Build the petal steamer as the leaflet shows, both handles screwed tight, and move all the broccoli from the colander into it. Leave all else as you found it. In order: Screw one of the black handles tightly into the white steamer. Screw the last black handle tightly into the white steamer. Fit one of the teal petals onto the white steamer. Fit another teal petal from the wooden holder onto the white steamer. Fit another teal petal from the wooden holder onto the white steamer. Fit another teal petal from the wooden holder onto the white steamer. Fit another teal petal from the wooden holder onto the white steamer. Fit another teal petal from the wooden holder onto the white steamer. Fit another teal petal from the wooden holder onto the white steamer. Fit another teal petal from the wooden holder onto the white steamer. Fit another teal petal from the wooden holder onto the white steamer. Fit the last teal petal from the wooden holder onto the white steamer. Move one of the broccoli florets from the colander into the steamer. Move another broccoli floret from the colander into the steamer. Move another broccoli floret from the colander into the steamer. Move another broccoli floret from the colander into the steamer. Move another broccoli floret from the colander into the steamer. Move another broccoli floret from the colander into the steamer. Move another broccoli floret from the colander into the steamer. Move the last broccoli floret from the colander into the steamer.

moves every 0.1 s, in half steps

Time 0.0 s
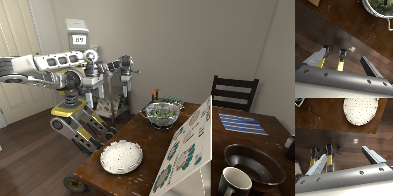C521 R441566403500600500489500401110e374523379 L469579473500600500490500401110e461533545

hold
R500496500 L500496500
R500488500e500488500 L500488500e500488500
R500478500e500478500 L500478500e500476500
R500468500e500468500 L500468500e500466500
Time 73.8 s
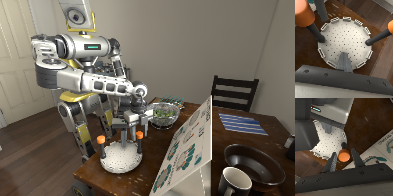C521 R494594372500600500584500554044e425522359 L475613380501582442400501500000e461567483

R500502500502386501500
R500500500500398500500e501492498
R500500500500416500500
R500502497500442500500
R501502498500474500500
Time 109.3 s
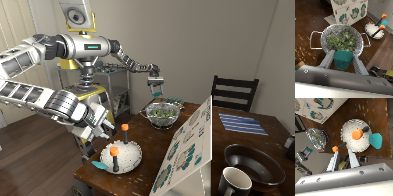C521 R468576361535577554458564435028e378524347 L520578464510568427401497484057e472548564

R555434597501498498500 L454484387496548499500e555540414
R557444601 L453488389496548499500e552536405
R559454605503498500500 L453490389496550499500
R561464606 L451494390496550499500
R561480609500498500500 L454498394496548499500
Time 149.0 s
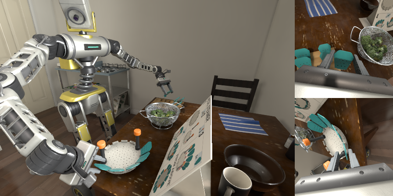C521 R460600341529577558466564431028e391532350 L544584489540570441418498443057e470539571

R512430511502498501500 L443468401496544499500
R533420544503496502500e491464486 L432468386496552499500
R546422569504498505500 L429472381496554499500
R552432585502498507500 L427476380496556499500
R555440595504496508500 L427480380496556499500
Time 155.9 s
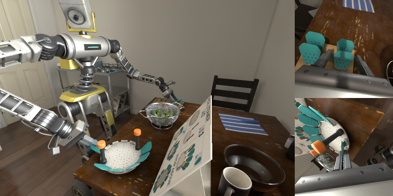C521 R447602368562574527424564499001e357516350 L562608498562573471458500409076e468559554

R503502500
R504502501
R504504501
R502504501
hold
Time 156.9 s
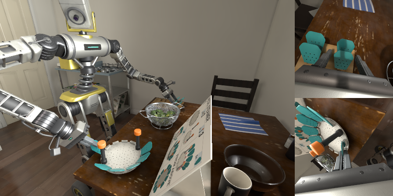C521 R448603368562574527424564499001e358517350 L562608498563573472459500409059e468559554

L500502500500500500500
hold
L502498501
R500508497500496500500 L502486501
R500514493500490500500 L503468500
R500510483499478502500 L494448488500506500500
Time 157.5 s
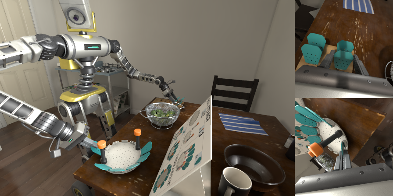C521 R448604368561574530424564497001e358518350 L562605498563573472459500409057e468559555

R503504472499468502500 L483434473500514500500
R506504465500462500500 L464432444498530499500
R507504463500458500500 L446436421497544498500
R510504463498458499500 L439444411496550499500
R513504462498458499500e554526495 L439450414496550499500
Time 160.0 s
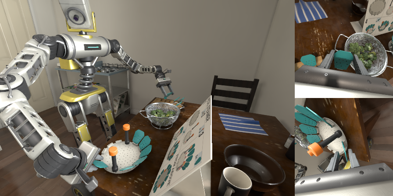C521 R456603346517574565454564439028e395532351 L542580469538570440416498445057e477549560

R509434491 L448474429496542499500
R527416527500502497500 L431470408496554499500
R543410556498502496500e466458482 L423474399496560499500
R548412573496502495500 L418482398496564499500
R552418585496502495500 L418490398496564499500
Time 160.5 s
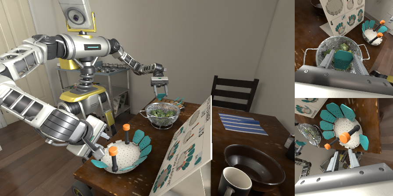C521 R464581354520575563455564438028e389523346 L524574446505568427400498491057e486551548

R554426592498502493500 L418498398496564499500
R556434596498502493500 L420506402496564499500
R558444600498502493500e530488500 L426510408494560498500
R559454605498502493500e540490502 L439510428496548499500
R561464609498502493500e550496507 L455510450498534499500
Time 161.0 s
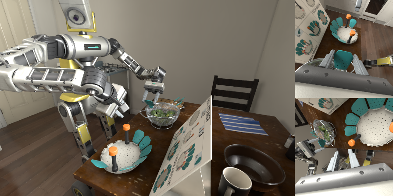C521 R479565380525576560457564437028e394519346 L503575421465565432411499545057e493555523

R560480611496502492500 L479506475498518499500
R562496612496502492500
R561514609498502493500 L500500500
R559528602496502495500
R547542581496502495500e561518532
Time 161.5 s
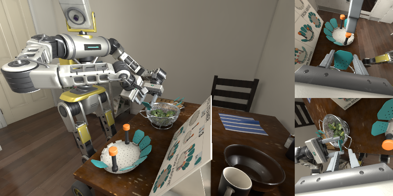C521 R496565410530576557460564435028e412523352 L500576418460564435415500552057e493555518

R534550559e544518527
R524550542
R518544530
R511524515
R502510504
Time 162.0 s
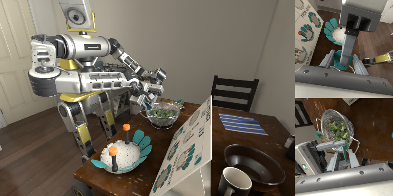C521 R502576421532576556461564435028e420528358 L500576418460564435414500552057e493555518

hold
hold
R501500498500500500472
hold
hold
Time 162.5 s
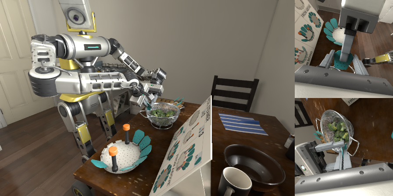C521 R502576421532577556461564434002e420528358 L500576418460564434414500552057e493555518

hold
hold
hold
L500500500500500500519
hold
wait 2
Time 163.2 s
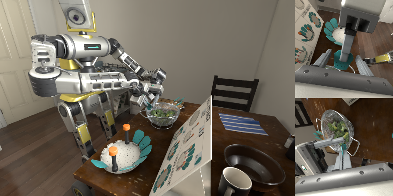C521 R502576421532576556461565434001e421528358 L500576418461565434414500552076e493555518

R491498489 L507496510500498500500
R478494469500504500500 L519486529500494500500
R460484446500510500500 L537488554502482501500
R442470428500520500500 L555506580503464502500
R429466418502526501500 L568522597504454501500
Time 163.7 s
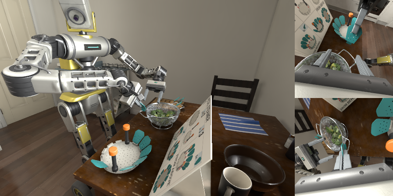C521 R492572408538576552454565439001e409525351 L510576432473565429406499534076e492554530

R422476413502528501500e385466461 L572526602504450501500
R422492411502530501500 L574526602502448501500
R422506411500530500500 L573528603503448500500
R422524413499530502500 L573528603504448501500e460480575
R424540415500528503500 L575526604504448501500
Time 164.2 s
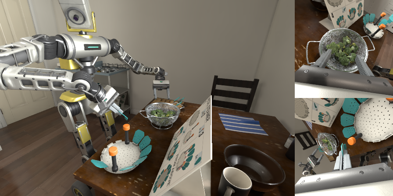C521 R473572387549576541440565453001e377518345 L528582457505567426400498491076e482549555

R427554417502526501500 L574526606504448501500
R432564420500526500500 L573526608504448501500
R435572426500524500500 L573528608504448501500
R439576431500522500500 L574528609504448501500
R448570439499520502500 L573528610504448501500
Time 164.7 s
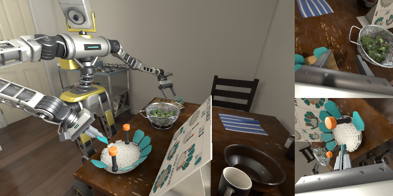C521 R455589366558576530431565469001e359514349 L548589486538570439416498446076e474542567

R460554453499514502500 L572528612504448501500
R476534472499508502500 L570528611503448502500
R488514489 L567528608503448502500e489520492
R497504498 L559524595504454501500
L545520575504466501500
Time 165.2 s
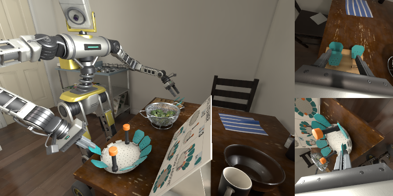C521 R449597359559577525428564473001e357514349 L567597517561572467452499412076e471544568

L529512546503478500500
L511504518
hold
L500500500502500501500
hold
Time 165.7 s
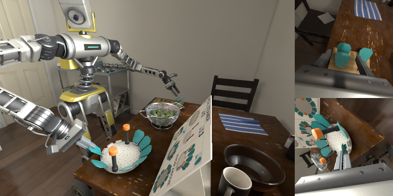C521 R449597359559577525428564473001e357514349 L570598521562573472458500409076e471546567

hold
R502510501501500498500 L504520498
R503520500 L508540496
R501522498 L508550496
R501516498 L508544496
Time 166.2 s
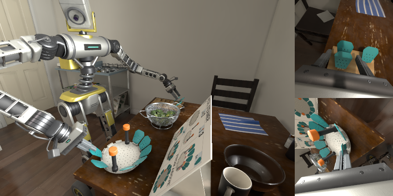C521 R449601359559576525428564474001e358516349 L572606520562573472458500409076e472549563

R502510501 L504526498
R503504502 L501508498
R503502502
R504502501
R504504501
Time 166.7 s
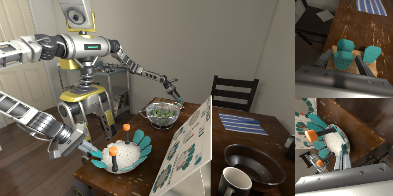C521 R449602359559577525428564474001e359516349 L572608520562573472458500409076e473550561

R502506501
hold
hold
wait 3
L500500503
hold
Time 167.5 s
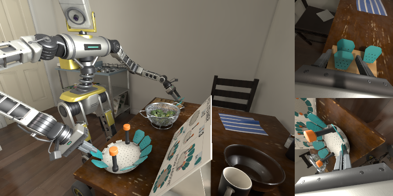C521 R449603359559576525428564474001e359517349 L572608520562573472458500409076e473550561

hold
hold
L500500500500500500476
hold
hold
hold
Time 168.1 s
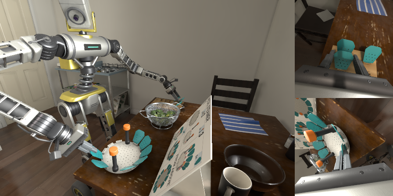C521 R449603359559576525428564474001e359517349 L572608520562573472458500409057e473550562

R501504498501498498500 L500492500
R502510494501494498500 L501478498
R507512488500482500500 L497456488498504499500
R512508477500468500500 L486440472498510499500
R516502467498460499500e539522494 L469436448497522500500
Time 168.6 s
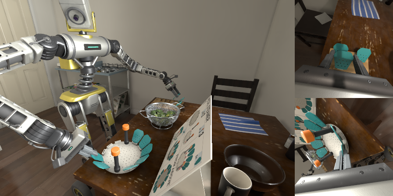C521 R451604356554576536434565462001e362520349 L570597516561572468454500411057e472547565

R520502465498458499500 L450442419497536500500
R523502465498456499500 L439450401496546499500
R525502469500456500500 L432454396496548499500
R526500472499460502500 L440460409496542499500
R525500476497466500500 L455470430496532499500
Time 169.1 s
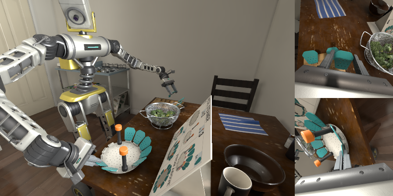C521 R457604347537576554453565440001e379528348 L554585492545571445424498435057e474541569

R517500483498476499500 L472484457498522499500
L487492481
hold
hold
hold
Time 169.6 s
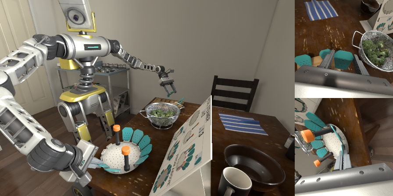C521 R459604346533576556458565436001e386530349 L551583488541570442420498440057e475540568

R500500500500498500527
hold
hold
hold
R496490492 L492496487499506502500
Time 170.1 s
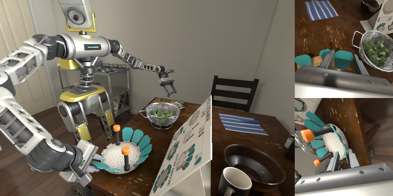C521 R459604346533576556459565436028e386530349 L551583488541570442420498441057e475540568

R488472479 L477490463497516500500
R492448484 L457480434498530499500
R509426509 L437474410497542498500
R529416541 L428472395496550499500
R545420567500500500500e493464490 L423474392494552501500
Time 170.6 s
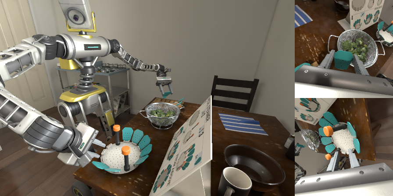C521 R461587349533576556459565436028e381524346 L537578466519568429404497472057e480543562

R552432585 L421478391496552499500
R555442595 L421484391496554499500
R556456603 L421490391496554499500
R558466604500500497500 L420494392496552499500
R558476607 L421498395496552499500
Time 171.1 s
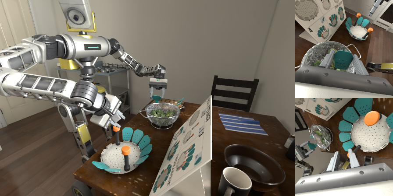C521 R477574375534576555459565435028e386520346 L515574436483565426402498521057e489552541

R557480609e558502505 L422502396497552498500
R557482609500498500500e566500508 L433506409497544498500
R558480607e574502514 L449506431497534498500
R558478607e579502521 L468504459497522500500
R560474604500500497500e581498525 L486500482
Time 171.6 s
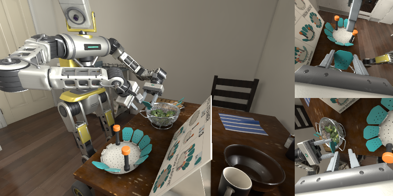C521 R493569405533576555460565435028e405521349 L501576418460564434414500552057e493554519

R553488591e573504529
R542518571e560510529
R531538550e544518527
R522542534
R513530522
